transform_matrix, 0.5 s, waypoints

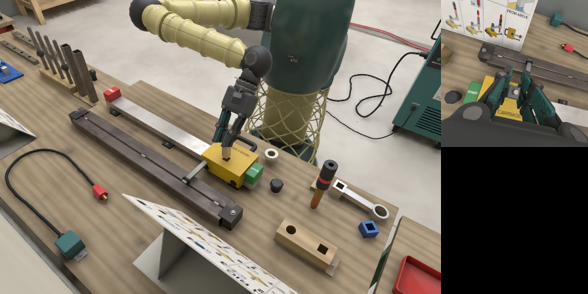R 807 -102 1027, 58 -18 -79, -29 -96 0, 19. Base. Camera 1385 93 1611, -66 -24 -71, -35 94 1
matrix: 0.759 -0.294 0.581 0.807 -0.233 -0.956 -0.179 -0.102 0.608 0.001 -0.794 1.027; gripper: 0.019
base: 0.000 0.000 0.000

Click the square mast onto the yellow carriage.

matrix: 0.761 -0.285 0.582 0.805 -0.227 -0.958 -0.173 -0.100 0.607 0.000 -0.794 1.021; gripper: 0.009
